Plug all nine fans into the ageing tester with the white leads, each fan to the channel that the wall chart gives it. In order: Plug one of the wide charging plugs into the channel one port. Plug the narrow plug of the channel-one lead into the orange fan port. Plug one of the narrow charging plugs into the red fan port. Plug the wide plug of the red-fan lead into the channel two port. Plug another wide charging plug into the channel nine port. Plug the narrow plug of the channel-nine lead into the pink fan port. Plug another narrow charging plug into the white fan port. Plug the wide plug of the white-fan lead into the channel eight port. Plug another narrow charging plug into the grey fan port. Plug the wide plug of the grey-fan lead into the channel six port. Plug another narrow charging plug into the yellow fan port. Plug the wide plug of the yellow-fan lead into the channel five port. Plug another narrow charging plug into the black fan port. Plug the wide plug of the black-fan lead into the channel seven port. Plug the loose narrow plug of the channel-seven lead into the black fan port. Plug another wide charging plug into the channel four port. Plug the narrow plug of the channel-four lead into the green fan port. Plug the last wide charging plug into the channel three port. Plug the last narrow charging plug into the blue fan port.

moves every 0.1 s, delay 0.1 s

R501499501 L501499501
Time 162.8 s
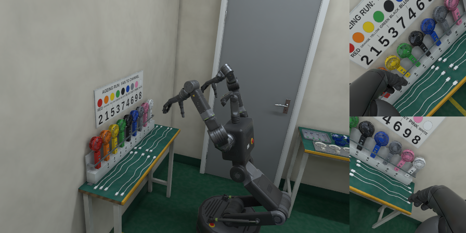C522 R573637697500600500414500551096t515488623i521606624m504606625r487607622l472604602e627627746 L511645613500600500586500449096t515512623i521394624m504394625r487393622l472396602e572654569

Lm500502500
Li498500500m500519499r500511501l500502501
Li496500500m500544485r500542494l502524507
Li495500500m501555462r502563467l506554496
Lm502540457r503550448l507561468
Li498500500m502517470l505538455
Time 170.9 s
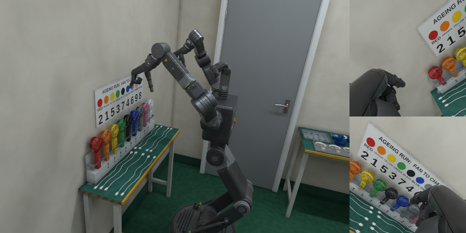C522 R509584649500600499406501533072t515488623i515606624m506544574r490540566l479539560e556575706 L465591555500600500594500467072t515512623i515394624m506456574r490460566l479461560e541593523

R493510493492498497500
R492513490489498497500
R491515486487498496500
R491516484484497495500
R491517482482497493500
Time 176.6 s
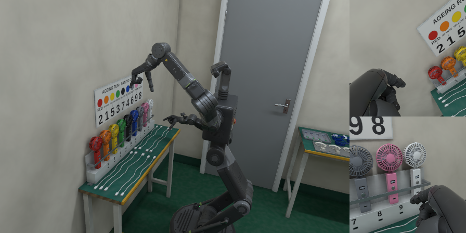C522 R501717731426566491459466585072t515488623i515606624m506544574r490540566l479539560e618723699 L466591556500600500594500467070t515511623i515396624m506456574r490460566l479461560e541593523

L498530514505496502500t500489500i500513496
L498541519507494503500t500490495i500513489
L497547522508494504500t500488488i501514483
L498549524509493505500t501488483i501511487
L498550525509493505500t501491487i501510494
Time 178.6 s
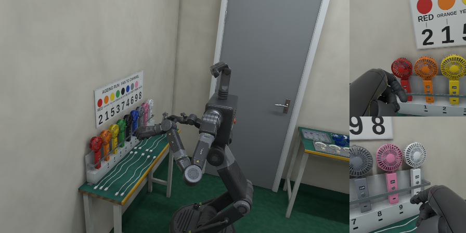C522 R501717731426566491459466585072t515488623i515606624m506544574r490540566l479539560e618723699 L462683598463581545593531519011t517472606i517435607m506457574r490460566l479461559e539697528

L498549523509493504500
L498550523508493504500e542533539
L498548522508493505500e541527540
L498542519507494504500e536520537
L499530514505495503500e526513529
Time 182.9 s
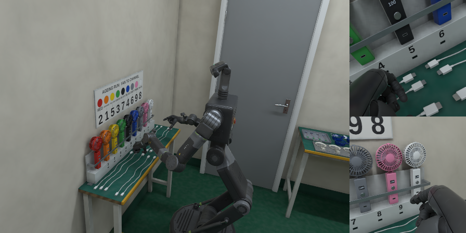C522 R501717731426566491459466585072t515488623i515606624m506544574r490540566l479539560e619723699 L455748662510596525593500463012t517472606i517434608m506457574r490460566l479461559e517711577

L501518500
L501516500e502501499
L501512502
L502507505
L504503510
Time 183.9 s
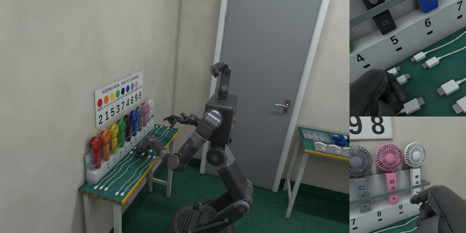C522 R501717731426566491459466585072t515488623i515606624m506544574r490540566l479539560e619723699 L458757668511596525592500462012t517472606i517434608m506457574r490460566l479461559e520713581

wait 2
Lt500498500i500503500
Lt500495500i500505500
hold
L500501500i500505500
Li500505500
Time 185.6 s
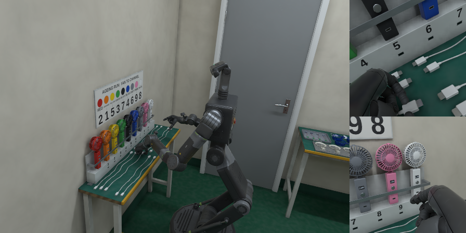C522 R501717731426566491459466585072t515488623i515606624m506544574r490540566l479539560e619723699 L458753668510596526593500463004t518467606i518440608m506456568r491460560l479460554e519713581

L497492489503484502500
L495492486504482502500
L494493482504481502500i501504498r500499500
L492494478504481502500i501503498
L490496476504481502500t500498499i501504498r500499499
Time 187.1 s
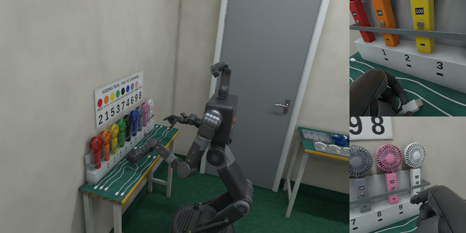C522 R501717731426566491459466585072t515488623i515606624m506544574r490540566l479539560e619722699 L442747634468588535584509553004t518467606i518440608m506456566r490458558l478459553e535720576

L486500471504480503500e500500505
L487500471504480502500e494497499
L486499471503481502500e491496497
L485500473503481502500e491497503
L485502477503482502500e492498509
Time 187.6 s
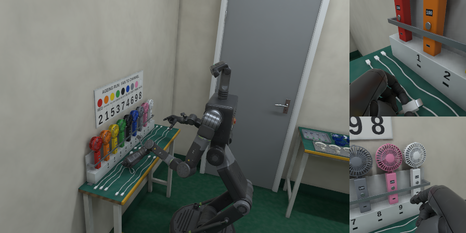C522 R501717731426566491459466585072t515488623i515606624m506544574r490540566l479539560e619722699 L434747619454584528561507579004t518467606i518440608m506456566r490458558l478459553e534720577

L483503481503484502500e487495506
L480504484503486502500e481492503
L475505487502488502500e477490507
L473507492502489501500e474488510
L475506496502491501500t499498499e475487508
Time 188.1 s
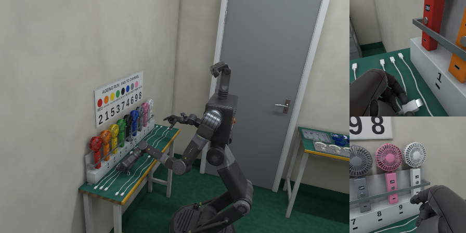C522 R501717731426566491459466585072t515488623i515606624m506544574r490540566l479539560e619723699 L424749609445581518537504593004t518467606i518440608m506456566r490458558l478459553e526717580

L481505497501493501500m500500499e481489507
L490502498r500499499l500499499e490493505
Lr500499500
Lt500499499l501500500
Lm500500501r500500501
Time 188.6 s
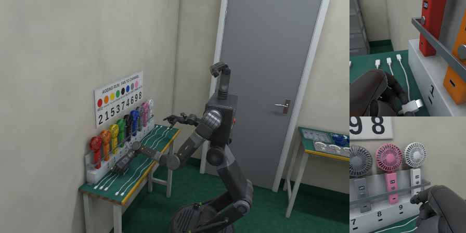C522 R500717731426566491459466585072t515488623i515606624m506544574r490540566l479539560e619722699 L416751607442580514528503596004t517467606i518440608m506456565r490458558l478459552e518712583

hold
hold
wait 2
L501499500
hold
hold
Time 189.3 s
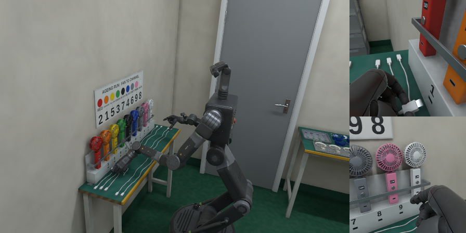C522 R501717731426566491459466585072t515488623i515606624m506544574r490540566l479539560e619722699 L417751607442580514528503596004t518467606i518440608m506456566r490458559l479459553e518712583

hold
L496500500500502500500i501503498l500500501
L492500500500504500500i501503499m500500501
L491500500500505500500r500501501
L492499501500504500500i500503499l500501501
Lm500501501
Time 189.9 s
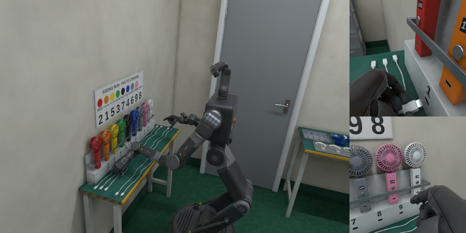C522 R501717731426566491459466585072t515488623i515606624m506544574r490540566l479539560e619722699 L414751607443581517533503595004t518467606i519440608m506456567r490458559l479459554e517711582

hold
hold
L499500500
L498499500
L498499501
L498499501
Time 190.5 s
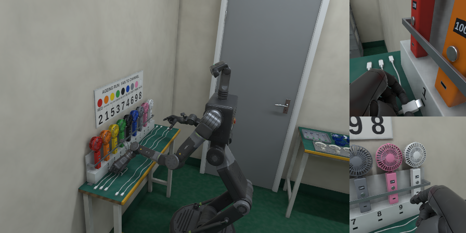C522 R501717731426566491459466585072t515488623i515606624m506544574r490540566l479539560e619722699 L413751607443580517533503594004t518467606i518440608m506457568r490459560l478460554e516711583

L499498501
L500495501
L501494500
L500494500
hold
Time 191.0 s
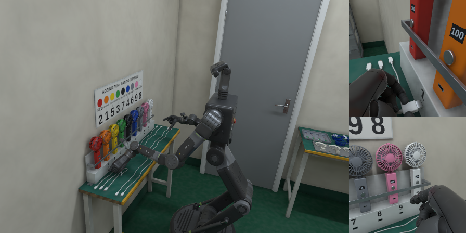C522 R501717731426566491459466585072t515488623i515606624m506544574r490540566l479539560e619722699 L413750608443580518533503594004t517467606i518440608m506457568r490459560l478460554e516711583

hold
L500500500
hold
hold
hold
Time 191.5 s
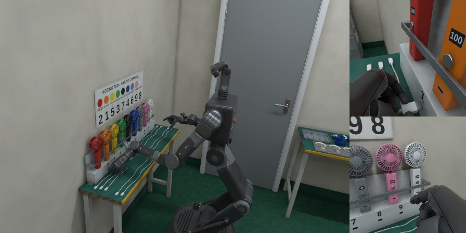C522 R501717731426566491459466585072t515488623i515606624m506544574r490540566l479539560e619722699 L412749608443580518533503594004t517467606i518440608m506457568r490459560l478460554e516711583

Lt500498499i501505497r500500501
Lt501494498i502508496m500499499r500499500
L499499501501499500500t501493497i502510495m500499498r500499498l500499498
L498499501503498499500t501492497m500500497
L496498502503497499500m500500497r500499497
L495498502503497499500t501489495i502512493l500499498
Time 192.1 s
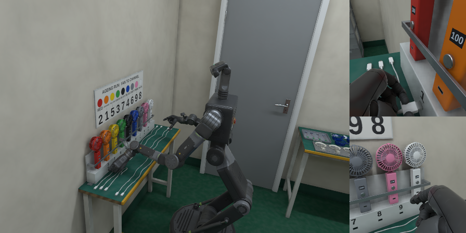C522 R501717731426566491459466585072t515488623i515606624m506544574r490540566l479539560e619722699 L412750608443580518532501595004t518467606i518440608m506456566r490458558l478459553e516711583

L495498503503497499500t502487494i503514492m500499498
L495498503504497499500t502485493i503516491
L495498503t503484492i503517489r499500499
Lt504482490i502519487
hold
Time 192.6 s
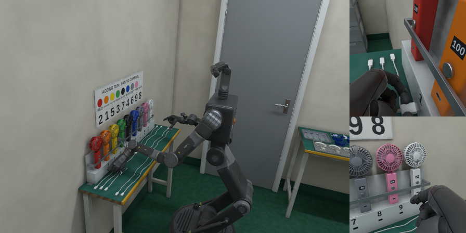C522 R501717731426566491459466585072t515488623i515606624m506544574r490540566l479539560e619722699 L411749608444581519527496596004t515466606i520440608m506455563r490457556l478458551e514710585

Lt505481490i503520487
hold
hold
L495498503500499501500
L494498503500498501500
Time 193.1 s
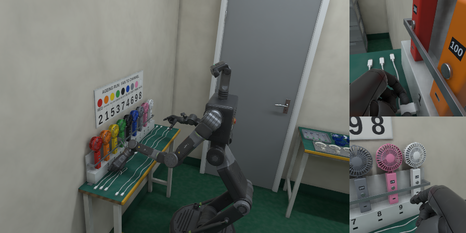C522 R501717731426566491459466585072t515488623i515606624m506544574r490540566l479539560e619722699 L411749608444581519527496596004t515466606i519440609m506455563r489457556l478458551e514709586

L493498504500498500500
L492498505501498500500
L491497505
L491498505t508481490i504520486
L492498504500500500500
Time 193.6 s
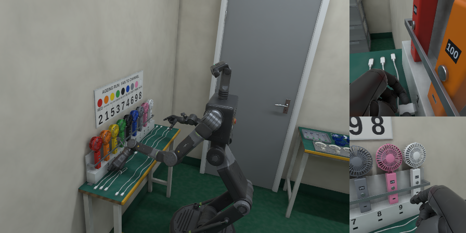C522 R501717731426566491459466585072t515488623i515606624m506544574r490540566l479539560e619722699 L410749609443580518524495597004t514466606i519440609m506455563r489457556l478458551e513708588

hold
hold
L495498503t504480489i504520487
hold
hold
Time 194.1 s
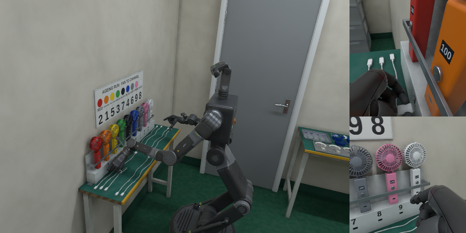C522 R501717731426566491459466585072t515488623i515606624m506544574r490540566l479539560e619722699 L409749609443581517523496597004t516466606i518440608m506455563r489457556l478458551e512708588

L497499502500502501500t504484491i503517489m500500501r500500501l500500501
L499499502500505501500t504493497i501507495m500501505r501503503l500500503
L500499501500505500500t503502500i499497499m500502508r501502506l501501505
Lt502505500i499495499m500500506r500501505l501502507
L501500501t502506501i499495500m500500506r500500503
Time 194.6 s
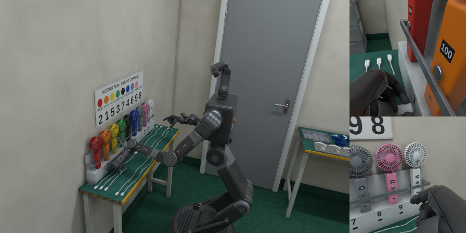C522 R501717731426566491459466585072t515488623i515606624m506544574r490540566l479539560e619722699 L409749609444580520528496596004t516467606i518439608m506456568r490460559l478459554e513709587

L504502500498501500500m500500504r500500502l501501503
L507503499497501501500t500501500r500500502
L508503498497501501500r500500502l500500501
L506502498498501501500i500501500m500500501r500500502
Lt500499500r500500502
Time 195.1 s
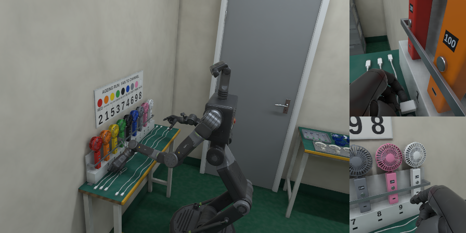C522 R501717731426566491459466585072t515488623i515606624m506544574r490540566l479539560e619722699 L411750609443580518529499596011t518472606i517434608m506457574r490460564l479461559e515710586

hold
hold
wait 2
Lm499499501
hold
hold
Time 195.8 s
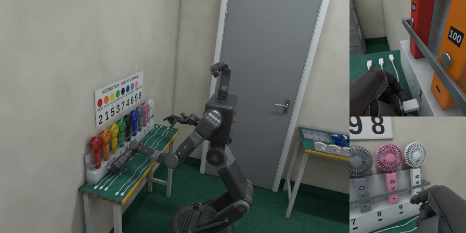C522 R501717731426566491459466585072t515488623i515606624m506544574r490540566l479539560e619722699 L412750609443580518530500595010t518471606i518435608m506456574r490460566l478461560e515710585

hold
L499499499500501501500t500496500i500504500
L499499498501501503500t500495500i501505500
Li501505500m501500500
Li500500499
L500500500500501500500t500499499i500504498
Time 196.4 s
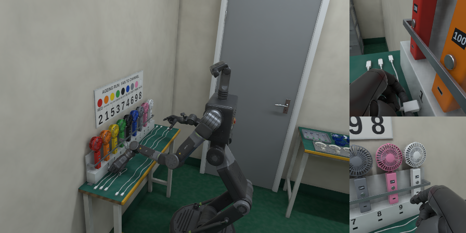C522 R501717731426566491459466585072t515488623i515606624m506544574r490540566l479539560e619722699 L412750608441579519531500595005t518467607i518438608m506456574r490460566l478461560e516711584

Lt501492495i502511494m500500497r500500498l501500498
L498499501501499500500t502485491i504518490r500500497
L497499501502498499500t502482490i504519489m500500497l501500497
L496498502503497499500m500500497r500500497
L495498502503497500500m500500497r500500497l500500498
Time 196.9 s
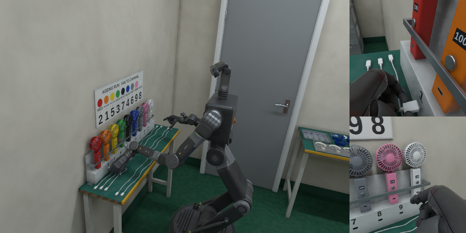C522 R501717731426566491459466585072t515488623i515606624m506544574r490540566l479539560e619722699 L412750608442579520530499595003t517466606i518440607m507456571r490460563l479460557e516711584

L494498503503498500500t503481489i504519488m500500497r500500497l500500498
L493498503503498499500m500500497r500500497l500500498
hold
Lm500500497r500499497l500499498
hold
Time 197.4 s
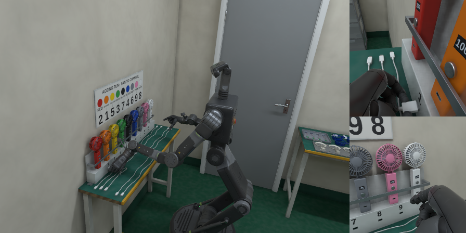C522 R501717731426566491459466585072t515488623i515606624m506544574r490540566l479539560e619722699 L411750608442579521526494596002t515465605i518440608m507456567r490460559l479460554e515710586

L495498502m500500497l500499498
Lm500499498r499499499l500499498
L494498502
L492498503
L494498503500501501500i504520488r500498499
L498498501499502501500
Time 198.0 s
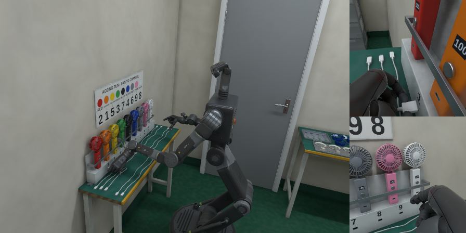C522 R501717731426566491459466585072t515488623i515606624m506544574r490540566l479539560e619722699 L411750609442579520526494596003t515465605i518440608m507455563r490458556l478459551e514710587

L501499500498504501500
L503499499498504501500
L503499500498503501500
L501499500e499500495
L500499501
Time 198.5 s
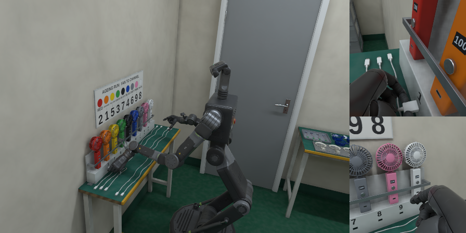C522 R500717731426566491459466585072t515488623i515606624m506544574r490540566l479539560e618722699 L411750608442579521530497595003t517466606i518440609m507455563r490457556l478459551e516711584

hold
hold
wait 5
Rt500505501i500495501 Lt501490495i502511494
Rt500511502i500490502 Lt500501500i500501500
Rt500511501i500488501 Li500499500
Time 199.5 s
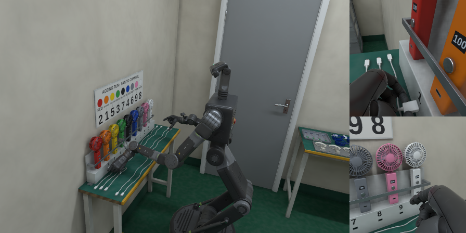C522 R501717731426566491459466585067t515491624i515602625m506544574r490540566l479539560e618723699 L411750608442579521531497595003t517466606i518440609m507455563r490457556l478459551e515711584

Rt500511499i500487495 Lt500502500i500498500
Rt500510494i500489491 Lt500502501i500498500
Rt500511488i500489484 Lt500503500i500498500
Rt501511484i501489487 L500499500t500505500i499495499m500501504r500502504l500500502
Rt501510488i501490492 Lt500503500m500502507r500501503l500501503
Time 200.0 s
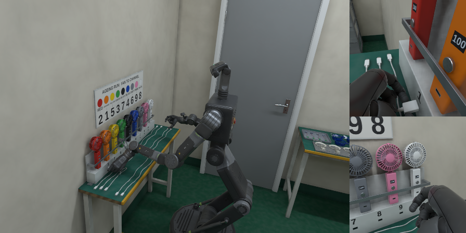C522 R501717731426566491459466585036t516510616i516580612m506544574r490540566l479539560e619723699 L411750609442579521531497595008t517470607i518437609m507455563r490457556l478459551e515711584

Rt501512493i501490498 Li499498499m500502507r500502507l501502506
Rt500510498i501489500 Lm500500506r500501504
Rt501511499i501495500 Lm500499504r500500504l500500503
Rt500506500i500498500 Lm500499503r500500502l500500502
Rt500499499i501496498m500500499r500500499l500500499 Lr500500502
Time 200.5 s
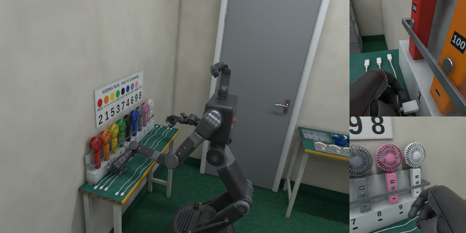C522 R501717731426566491459466585013t517527607i517567608m506544574r490540566l479539560e618723699 L411750609442579521531497595012t517472607i517434608m507457573r490459563l478460557e515711584

Rt500495500i500497500m500500501r500500499
Rt500501500i500498500m500500501r499500500 Lr500501501l500500501
Rr500500501 Lr500501501
Rt501504500l500500501 Lr500501501
Rt501505498i501494498m500500499r500500499l500500499 Lr500500501
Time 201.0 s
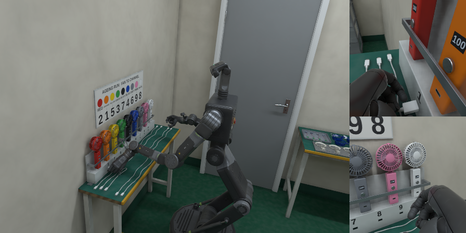C522 R501717731426566491459466585011t517528607i518564608m506543574r490540566l479539559e618723699 L411750609442579521531497595012t517472607i517434608m507456574r490460565l478461559e515711584

Rt500501500i500499500m500501500r500500499l500500501 L503498499
Ri500501500m500501500r499500500 L509495497499501499500
R499500498500499499500m500500501r500500501l500500501 L517492494498501499500
R497501496501497497500e498499510 L523489492497501499500
R492502491501494495500e493499517 L525487491497505498500
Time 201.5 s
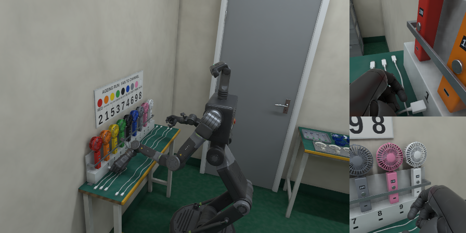C522 R500717731426567490458466584009t517529607i518564608m506544575r490540566l478539560e618723700 L416748607443580520532499595012t517472607i517434608m507456574r490460566l478460559e518712581

R487504485502491491500e487499523 L524485492498511498500
R484506480503489488500e480498527 L522485492499515497500
R482507477503487487500 L522484492499518497500
R481508476503486487500 L524482493498519498500
R481508476503486486500 L525481496498520498500
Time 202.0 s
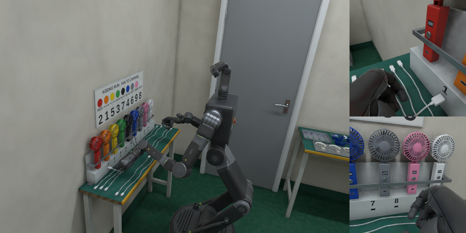C522 R493721721442579481439472574009t517529607i518564608m506544575r490540566l478539560e611722711 L428740603452583529552500585012t517472607i517434608m507456574r490460566l478460559e527715567

R482507477503486486500 L526480500498519501500e515493462
R481507477503486487500 L527479504498517507500e519493465
R481508477503486487500 L529478508499515511500e524495469
R481507476503486487500 L530477512499514513500e525495473
R481507477503486487500 L530477514499514514500
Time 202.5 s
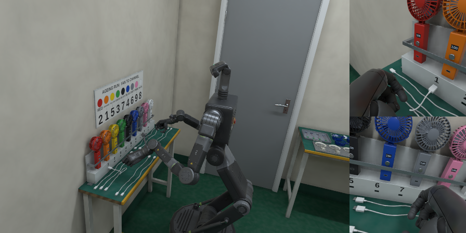C522 R485726709467591475418485555009t517529607i518564608m506544575r490540566l478539560e593720719 L442730605454579540574510566012t517472607i517434608m507456574r490460566l478460559e536712549

R482507478502487487500 L530477515499515514500
R485506482502489489500 L529477514499515513500
R490503487501492492500 L528478513498514512500
R495501493501496496500 L524482511499511510500
L518487509500508508500
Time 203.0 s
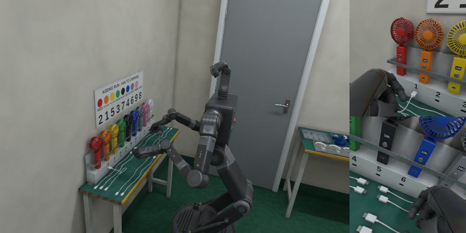C522 R478729700489596475408500538009t517529607i518564608m506544575r490540566l478539560e576716721 L456718612448570550584529546012t517472607i517434608m507456574r490460566l478460559e547709537

R500500500500499500500 L510492506500505505500
hold
hold
hold
L500499500
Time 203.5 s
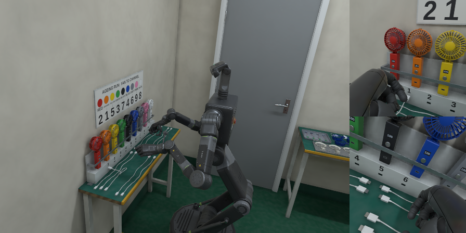C522 R478729699490596475407500537009t517529607i518564608m506544575r490540566l478539560e575715721 L460716614447567553585534541012t517472607i517434608m507456574r490460566l478460559e551707535

hold
B500503500
B500509500
B500516500
B501523500
B501529500
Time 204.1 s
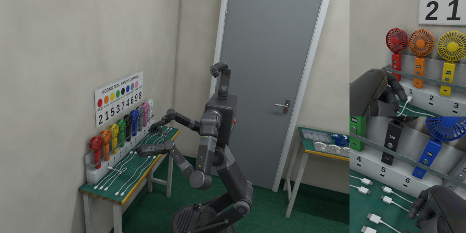C522 R477729697490596474407500537009t517529607i518564608m506544575r490540566l478539560e574715717 L459715611447567553585534541012t517472607i517434608m507456574r490460566l478460559e549707531

B500535500
R499499499 B500540500
B501545501
B501550501
B501554500
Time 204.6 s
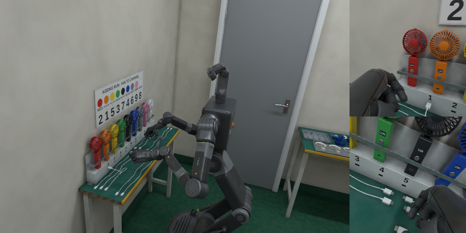C522 R470729677490596474407500537009t517529607i518564608m506544575r490540566l478539560e567715699 L452715592447567553584534541012t517472607i517434608m507456574r490460566l478460559e543707512

B501557500
B501560500
B501563501
B501564501
B501565500
